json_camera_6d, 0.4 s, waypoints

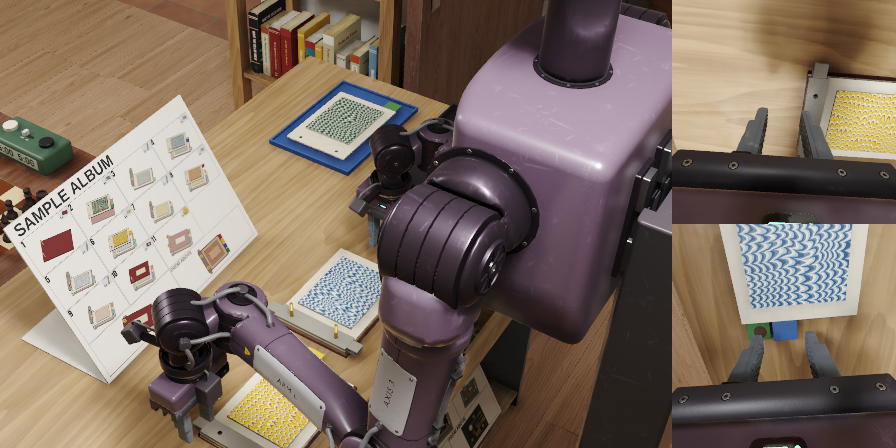R 92 38 1708, 0 76 65, -83 -36 42, 45. L -198 282 1368, 0 76 65, 56 -54 63, 35. Base. Camera 1204, 0 -76 -65
{"right": {"position": [0.092, 0.038, 1.708], "rotation": [-0.558, 0.540, -0.630, -0.830, -0.362, 0.425], "gripper": 0.045}, "left": {"position": [-0.198, 0.282, 1.368], "rotation": [-0.827, -0.364, 0.429, 0.562, -0.541, 0.626], "gripper": 0.035}, "base": [0.000, 0.000, 0.000]}

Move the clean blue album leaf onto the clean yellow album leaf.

{"right": {"position": [0.093, 0.062, 1.735], "rotation": [-0.559, 0.543, -0.627, -0.829, -0.363, 0.425], "gripper": 0.045}, "left": {"position": [-0.198, 0.282, 1.368], "rotation": [-0.827, -0.364, 0.429, 0.562, -0.541, 0.626], "gripper": 0.035}, "base": [0.000, 0.000, 0.000]}
